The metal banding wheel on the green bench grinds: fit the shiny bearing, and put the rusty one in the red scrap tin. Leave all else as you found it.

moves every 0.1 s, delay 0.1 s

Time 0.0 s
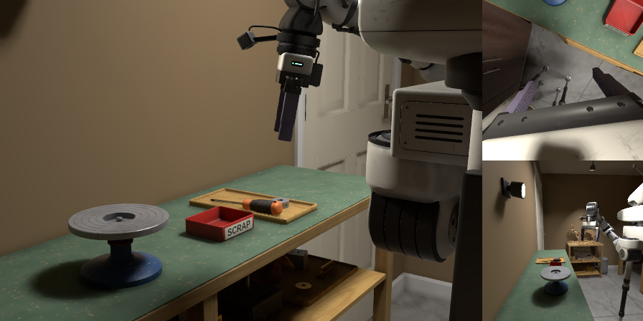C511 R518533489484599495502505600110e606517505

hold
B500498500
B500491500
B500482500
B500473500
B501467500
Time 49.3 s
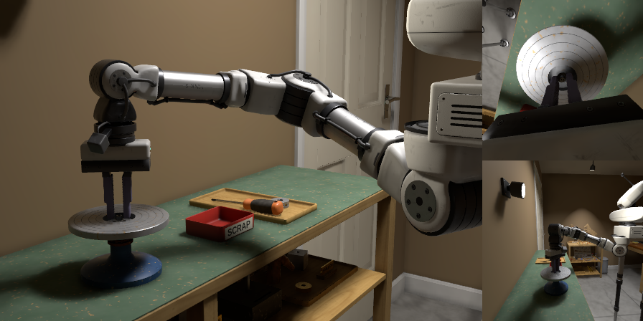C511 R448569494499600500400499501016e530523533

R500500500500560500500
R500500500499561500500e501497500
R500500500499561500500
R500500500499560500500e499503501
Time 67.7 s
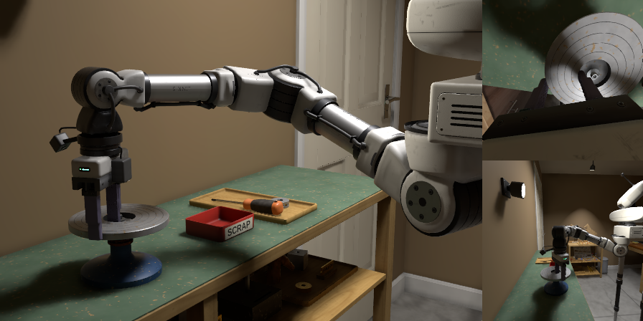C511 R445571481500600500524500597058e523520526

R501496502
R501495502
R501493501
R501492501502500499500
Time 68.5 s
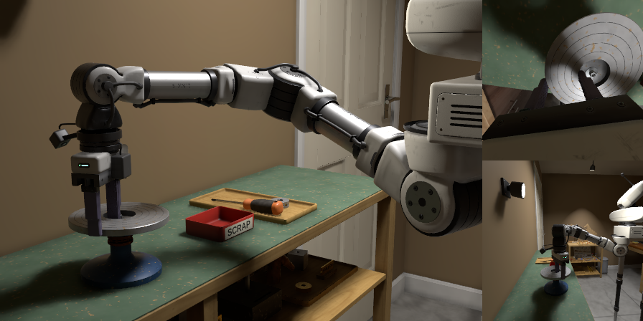C511 R445570481500600500524500597059e523519526

R501490501
R501488500
R501485500
R500481500
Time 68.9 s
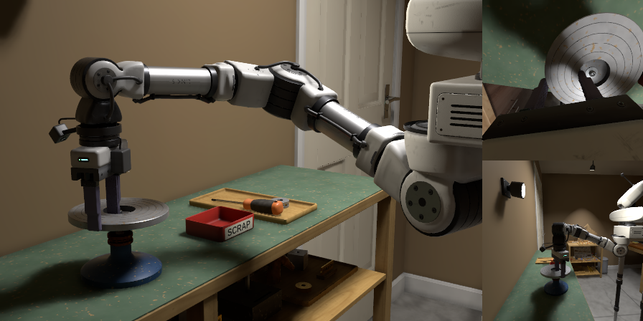C511 R445567481500600500525500597059e523518525

R500485500
hold
hold
hold
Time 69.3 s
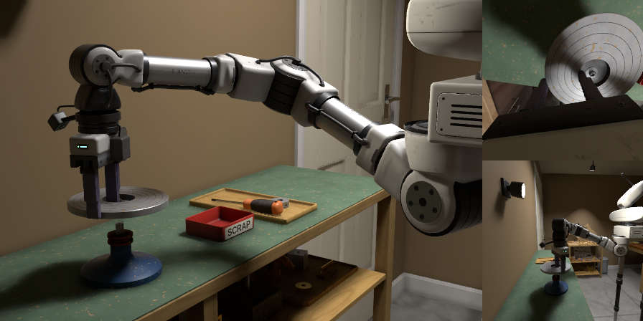C511 R445563481500600500524499597059e523516524

R501498500502500500500
hold
hold
R500497501502500499500
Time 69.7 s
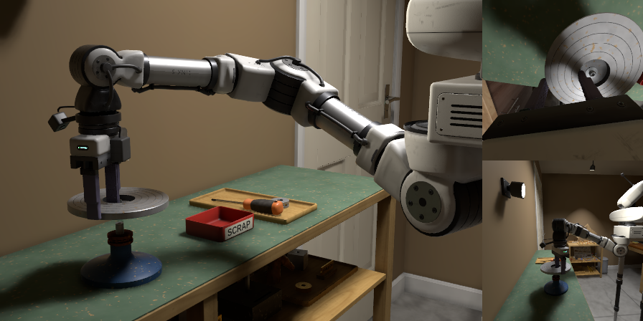C511 R445563481500600501524499597059e523516524

hold
hold
R499498507502501500500
R497498516502502500500
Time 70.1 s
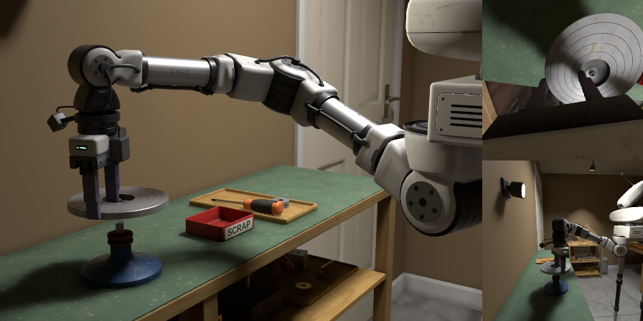C511 R445563481501600501524498597059e523516524

R495497530501504500500
R493497540501505500500
R491497548502507499500
R490498551502507499500
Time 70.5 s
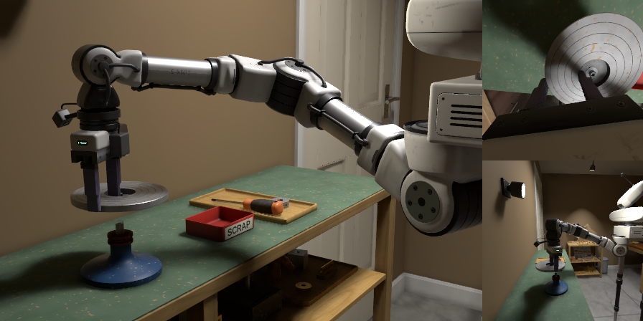C511 R443563494501600501530499595058e525517526

R489501552502507500500
R490506551502508500500
R491517545502508500500
R492528539502508499500
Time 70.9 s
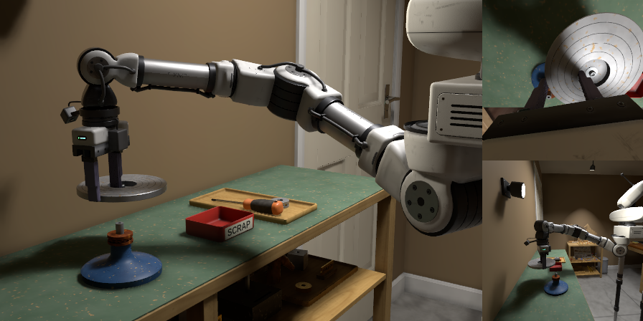C511 R439564512501600502538498592058e526519528

R493536528502507499500
R495538519502507499500
R497533510502505500500
R499526506
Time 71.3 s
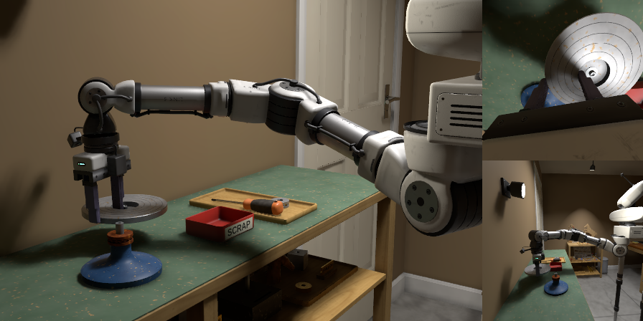C511 R436578525502600502547497588059e525526531

R500519502
R500514500
R500509499
R501505500
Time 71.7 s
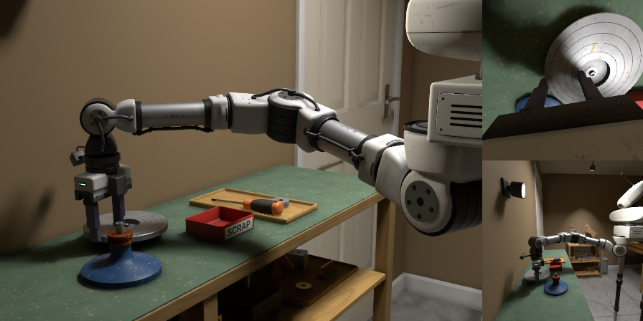C511 R436588526502600503549497587059e525531532

R501501500
hold
hold
R500502500499500500510
R500502500499500500506
